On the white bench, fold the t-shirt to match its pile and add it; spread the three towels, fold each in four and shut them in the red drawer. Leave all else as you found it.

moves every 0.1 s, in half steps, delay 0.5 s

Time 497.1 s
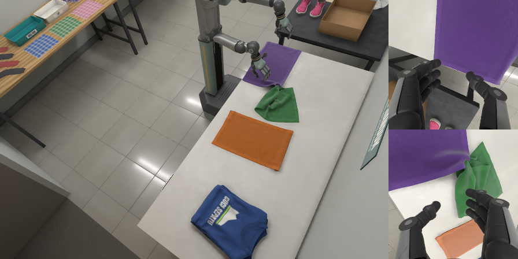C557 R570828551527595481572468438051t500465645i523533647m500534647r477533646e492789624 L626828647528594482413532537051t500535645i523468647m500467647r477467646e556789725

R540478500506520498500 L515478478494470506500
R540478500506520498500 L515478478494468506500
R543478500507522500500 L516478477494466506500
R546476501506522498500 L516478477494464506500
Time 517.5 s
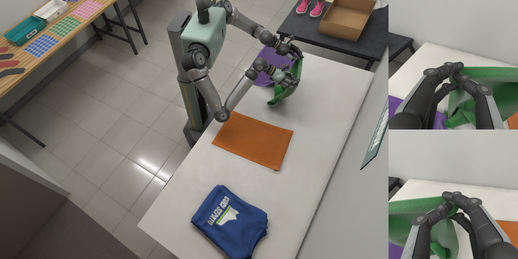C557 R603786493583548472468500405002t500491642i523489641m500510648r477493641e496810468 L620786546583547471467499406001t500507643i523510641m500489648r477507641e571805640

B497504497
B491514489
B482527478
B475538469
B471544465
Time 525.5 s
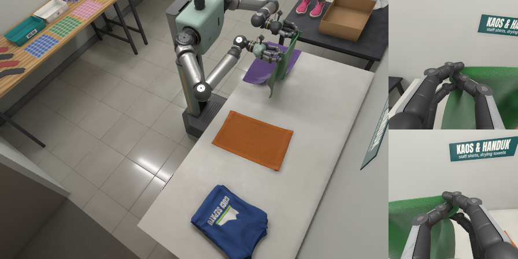C557 R578743505584506446446500416002t500491642i523489641m500511649r477493641e471762472 L608743550583506445445500417000t500507643i523511641m500489648r477507641e595771659

R491470479496500493500 L494470487497498495500e507454481
R493474481497502495500 L495474489497500495500
R492476484498502494500 L496478493
R493484490 L499486498
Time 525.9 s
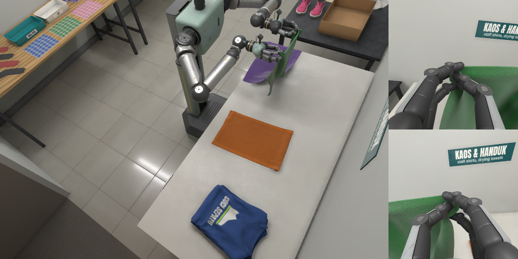C557 R577738501584502445445500416002t500491642i523489641m500511649r477493641e468761472 L607738547583501445445500417000t500507643i523511641m500489648r477507641e598761656

R495490496499502498500 L501494502499498498500
hold
hold
R498496497
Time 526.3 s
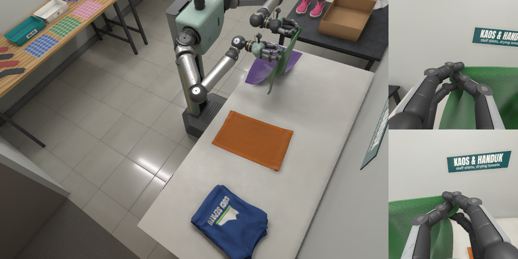C557 R575733498584498446446500416002t500491642i523489641m500511649r477493641e466764472 L605733544583497445445500417000t500507643i523511641m500489648r477507641e599754653

L500496504
hold
hold
hold
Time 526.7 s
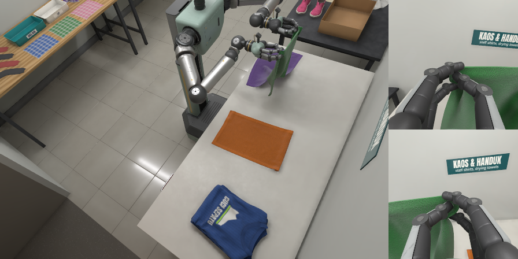C557 R575732497584496446446500416002t500491642i523489641m500511649r477493641e465764471 L605732543583496445445500416000t500507643i523511641m500489648r477507641e599753653

hold
hold
hold
hold
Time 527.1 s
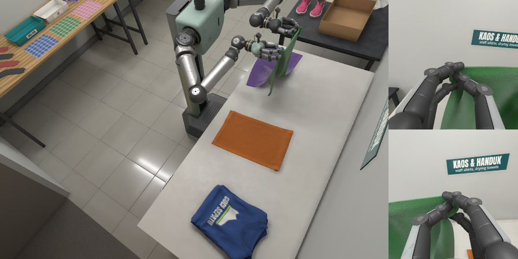C557 R575732497584496446446500416002t500491642i523489641m500511649r477493641e466764472 L605732543583496445445500417000t500507643i523511641m500489648r477507641e599753652

hold
hold
hold
hold
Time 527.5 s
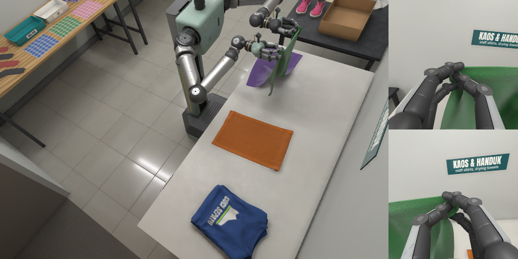C557 R575732497584496446446500416002t500491642i523489641m500511649r477493641e466764472 L605732543583496445445500417000t500507643i523511641m500489648r477507641e599753652

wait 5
R492508495 L497508502501498502500
R488518493501502502500 L493518500e502488496
R486522490502502503500 L490524499502500503500e502478499
R486528490 L492524498e499484498
R488528489504502502500 L492528498502498503500e502488492
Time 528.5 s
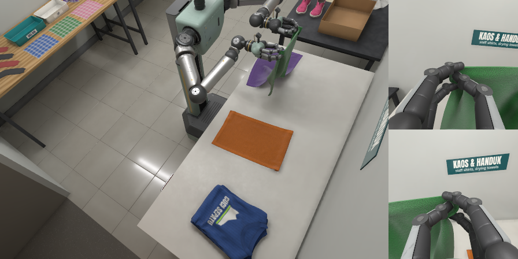C557 R575732497584496446446500416002t500491642i523489641m500511649r477493641e466764472 L605732543583496445445500417000t500507643i523511641m500489648r477507641e599753652

R489528490502502503500e481512500 L494530499502498503500e501488490
R492534491503502505500e484506498 L497534499503498505500e500492493
R493532493503502505500e488492496 L497534499503498505500e500496493
R496532493503502505500e493504500 L501534502503498505500e501500494
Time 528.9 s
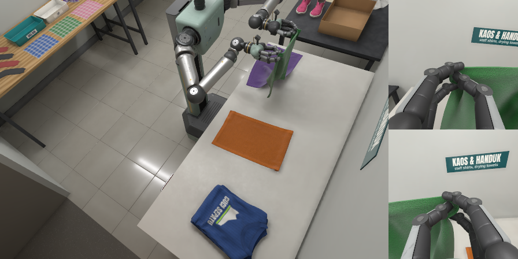C557 R573738496584499445445500416002t500491642i523489641m500511649r477493641e460761470 L603738542583499445445500417000t500507643i523511641m500489648r477507641e599750652

R500536493504502507500e499532506 L504534502504498507500e501516497
R506536491507502507500e508568516 L512534500505498508500
R514536489505502508500e511590528 L518538495507498510500
R520538483507502510500e518612539 L523540492507498510500
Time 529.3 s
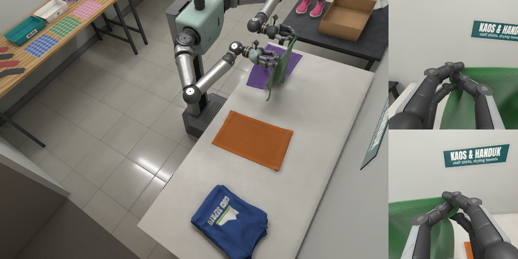C557 R571745495584503445445500416002t500491642i523489641m500511649r477493641e457760470 L601745541583503445445500417000t500507643i523511641m500489648r477507641e599747650

R522536479507502510500e522614552 L524536489505498508500
R521538477508502509500e524604556 L526536488507500507500
R521536477505502508500 L526536488507500507500
R525538477505502508500 L530538488505498508500
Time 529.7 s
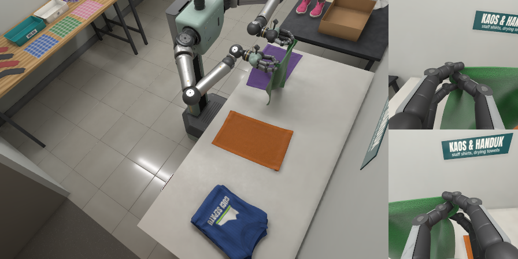C557 R573753494583510446445500416002t500491642i523489641m500511649r477493641e458773473 L603753540583510445445500416001t500507643i523511641m500489648r477507641e599754649

R527540475505502508500 L534538486505498508500
R530538473505502508500 L535538484505498508500
R533538474505502508500 L538538485505500508500
R534538476505502508500 L541538486505500508500
